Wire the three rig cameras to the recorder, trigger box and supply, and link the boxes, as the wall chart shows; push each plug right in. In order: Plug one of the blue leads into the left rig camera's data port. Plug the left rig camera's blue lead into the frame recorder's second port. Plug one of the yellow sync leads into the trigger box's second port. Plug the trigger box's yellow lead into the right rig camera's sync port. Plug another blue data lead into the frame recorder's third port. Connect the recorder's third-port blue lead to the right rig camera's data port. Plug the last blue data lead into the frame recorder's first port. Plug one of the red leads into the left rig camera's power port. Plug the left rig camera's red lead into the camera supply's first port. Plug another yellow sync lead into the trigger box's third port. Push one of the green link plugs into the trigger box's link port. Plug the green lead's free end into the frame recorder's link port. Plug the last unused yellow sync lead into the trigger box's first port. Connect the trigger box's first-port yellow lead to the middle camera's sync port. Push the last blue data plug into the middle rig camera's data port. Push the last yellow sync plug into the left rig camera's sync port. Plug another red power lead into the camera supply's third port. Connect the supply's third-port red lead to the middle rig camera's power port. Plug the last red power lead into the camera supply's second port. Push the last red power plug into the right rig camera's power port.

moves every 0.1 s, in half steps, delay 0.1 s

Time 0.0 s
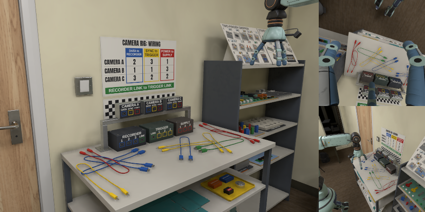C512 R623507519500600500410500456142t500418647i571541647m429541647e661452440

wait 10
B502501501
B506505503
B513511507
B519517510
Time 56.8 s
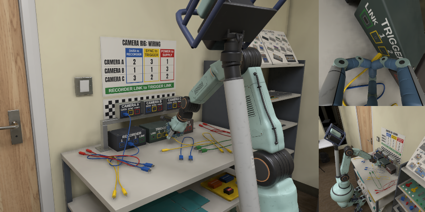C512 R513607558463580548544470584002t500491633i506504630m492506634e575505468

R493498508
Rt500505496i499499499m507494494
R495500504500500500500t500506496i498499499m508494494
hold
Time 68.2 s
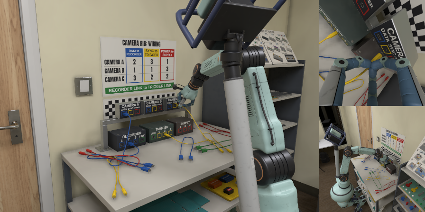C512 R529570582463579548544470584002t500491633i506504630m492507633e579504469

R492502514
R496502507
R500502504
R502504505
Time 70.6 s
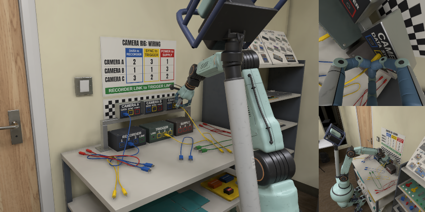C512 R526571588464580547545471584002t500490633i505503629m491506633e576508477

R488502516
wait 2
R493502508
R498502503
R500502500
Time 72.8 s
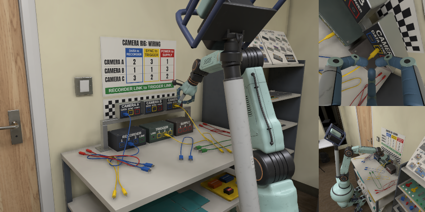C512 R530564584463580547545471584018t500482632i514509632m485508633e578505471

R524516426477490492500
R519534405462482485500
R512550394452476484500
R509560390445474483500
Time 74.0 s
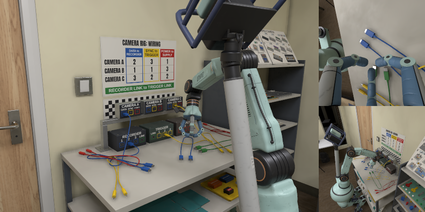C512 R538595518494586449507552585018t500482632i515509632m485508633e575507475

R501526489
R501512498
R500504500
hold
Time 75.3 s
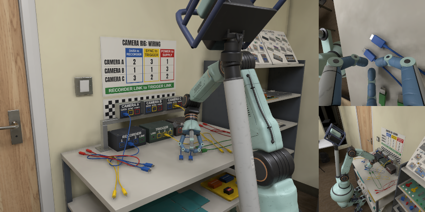C512 R536608506496583444507556582018t500482632i515509632m485508633e573508476

R499516497
R500510500
R500506500
Rm501501500
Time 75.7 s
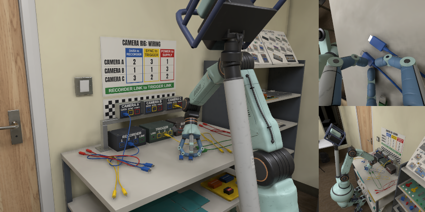C512 R536612504495583444507556583018t500482632i514508632m485507633e572509476

Ri501502501m501502500
hold
Rt500505500i496499501m505500500
hold
Rt500505500m504499500
Rt500504500i495499500m504499500
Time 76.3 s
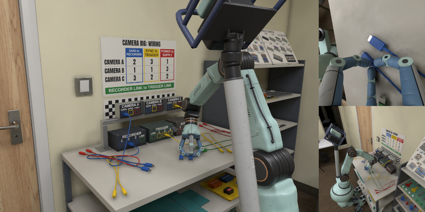C512 R536613504495583445507556583011t500487632i512506632m488506632e572509476

Rt500500499i498500500m501500500
Rt500502498i496499497m504499497
Rt500502498i495498496m505498497
Rt500503499
R501506498m505498497
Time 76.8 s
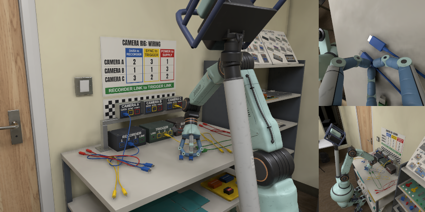C512 R536613504495583444507556583008t500488631i511505632m489505632e572509476

Rt500502500m504499498
R501508498
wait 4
R499504497
R499500497
R501492498
R500484500i495498497m505498497
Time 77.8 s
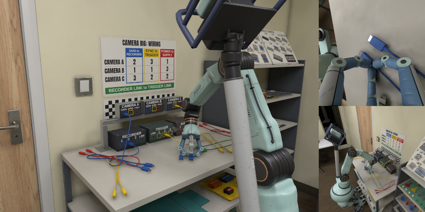C512 R536613504496583444507556583006t500489631i509505631m490505632e572509476

R500474500t500502500i494497497m506497496
R500466500t500503498
R500470500m506498497
R500480500i494498497
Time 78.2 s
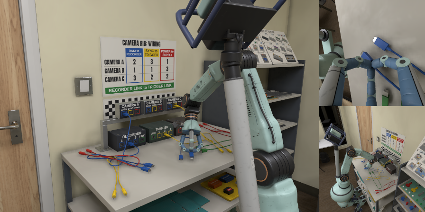C512 R536607504495583444507556583003t500491631i509504631m490504631e573507474

R500490500t500502500
hold
hold
Rt500502499m507498496
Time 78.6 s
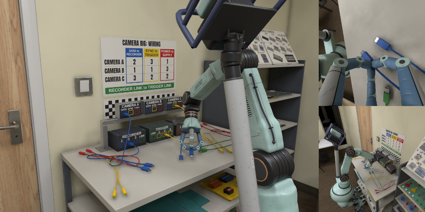C512 R536605504495583444507556583002t500492630i509504632m491504632e574507473

Ri493497496
hold
R500498500
R500488500t500502499
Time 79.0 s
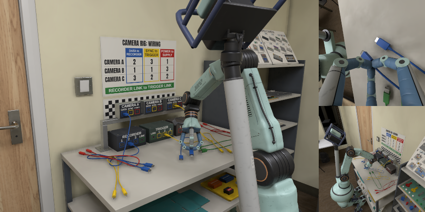C512 R536605504495583444507556583002t500492631i508503632m491504632e574507473

R497476501502496501500
R492462502506486501500
R484456505513472501500
R476456505520456502500
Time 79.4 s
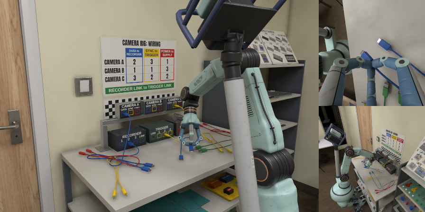C512 R535598504499585447500553585002t500492631i508503632m491504632e575506471

R471462507521446503500
R468464507522440501500
R468466507522438501500
R469466506521438503500
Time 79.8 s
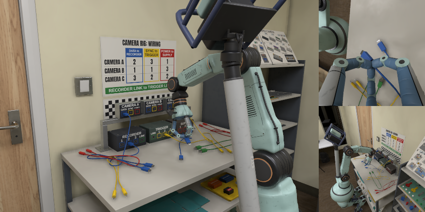C512 R529590506516592465464539585002t500492631i508503632m491504632e575505467

R469466506520438502500
R471468507516438500500
R471472507514436499500
R468476507515436497500
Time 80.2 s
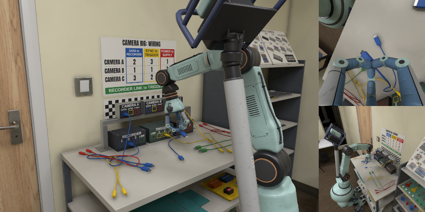C512 R523584508526596486431528567002t500492631i508504632m491503632e574504464

R466484508515436497500
R463492509514436496500
R463498509512438495500
R461500508513438494500
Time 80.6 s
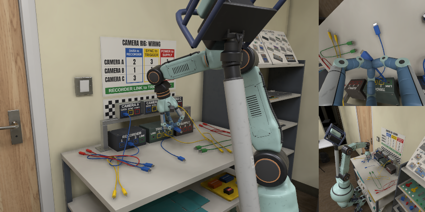C512 R515580511529595513406525524002t500492631i508504632m491503632e573504463

R463502509513436494500
R463502509511436493500
R462500511512436491500
R462500511512436491500
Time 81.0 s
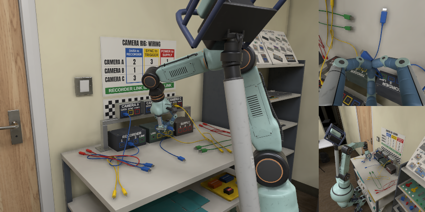C512 R507580513524592531406530486002t500492631i508504632m491503632e572504462

R465502510512436491500
R468508507513436489500
R471516507514436487500
R473524508514436487500
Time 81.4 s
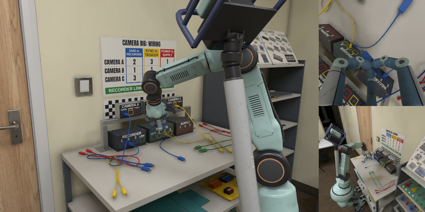C512 R498581516510586550430542443002t500492630i508504632m491503632e573504461

R477528508512438486500
R478528506514438487500
R478528506514440487500
R480530507515440486500
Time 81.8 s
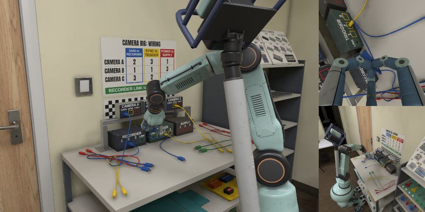C512 R492587518493580559467554423002t500492630i508504632m491503632e575503460

R480530507515440486500
R480528507517440487500
R480528507518440485500
R480528507518440485500
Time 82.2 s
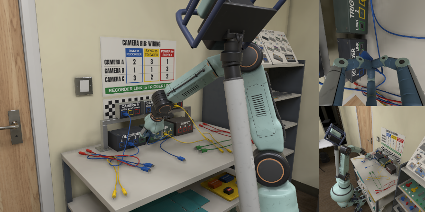C512 R487593520474575561510565425002t500492630i508504632m491503632e576502460

R479528509517444487500
R481528510513458489500
R483528513508472493500
R484526516504486498500
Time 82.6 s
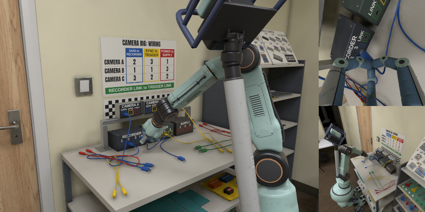C512 R482599522460572557542570442002t500492630i508504632m491504632e575503461

R486524517502496501500
R489518515
R492512509
R495506504
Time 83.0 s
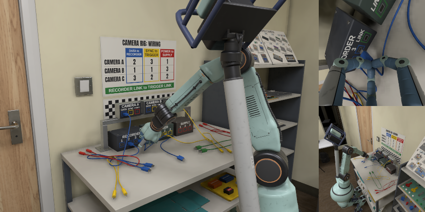C512 R480604525458571556544570445001t500492630i508503632m491503632e570505463

Rt500502499
hold
hold
hold
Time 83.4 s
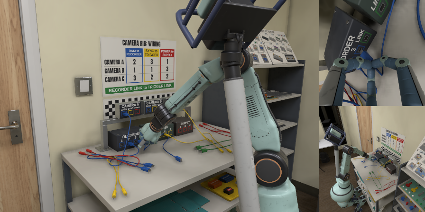C512 R479605525457571556544570445001t500493630i508503632m491503632e569505464

hold
R500502500498498496500
R497502501494494494500
R497502501492494493500
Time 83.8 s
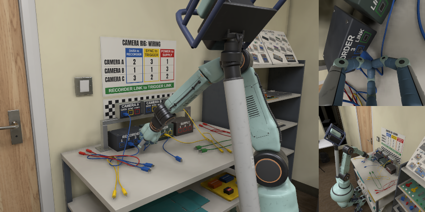C512 R479605525458572555546569444001t500493630i508503632m491503632e569505464

R498502499494494494500
R498500499498496496500
hold
hold
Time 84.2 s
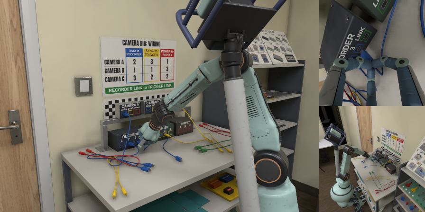C512 R479605525459576551550565444001t500493630i508504632m491504632e569505464

R494502506499498497500
R490502513500496496500
R491500511499496497500
R494500506499498497500
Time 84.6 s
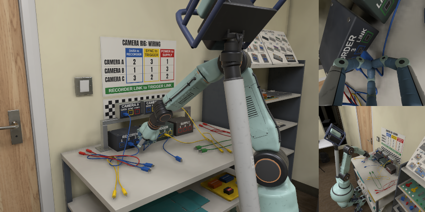C512 R477606527459576550553564444001t500493630i508504632m491504632e568506465

R496502502
R495504502
R495504502
R495504502
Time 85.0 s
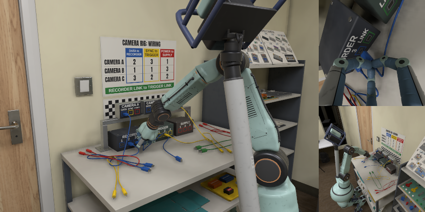C512 R476606527460577549554564444001t500493630i508504632m491504632e566507466

R496504502
R494502506
R493500508
R493500508
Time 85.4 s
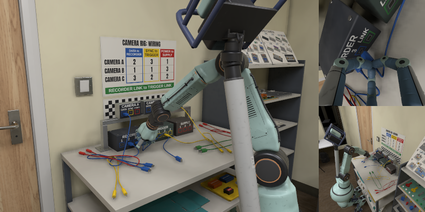C512 R476606528460577549554564444001t500493630i508505633m491505632e566507466

hold
hold
hold
R499502502
R503500499
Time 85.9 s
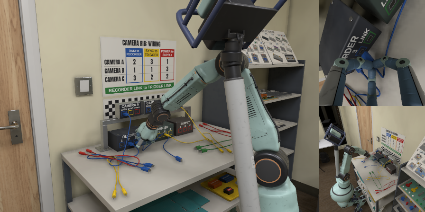C512 R476606528460577549554564444002t500494630i508505633m491505632e566507466

R508498493499500502500
R513496489
R512492491497500501500
R509492496
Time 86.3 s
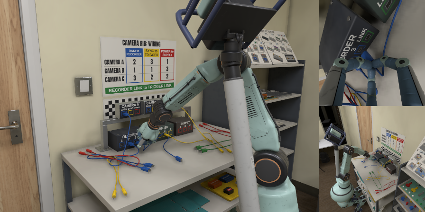C512 R478605526459577549553564444001t500493630i508504633m491504632e567506465

hold
hold
hold
R495500504501498498500
R490502510503496495500
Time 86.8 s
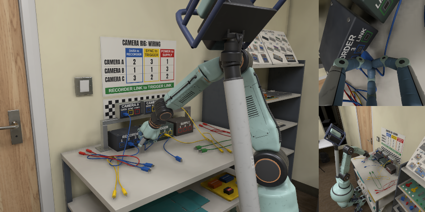C512 R479605526459577548553563444001t500493630i508504633m491504632e569506465

R491502508
R493500505501498498500
R496500502
R497504501
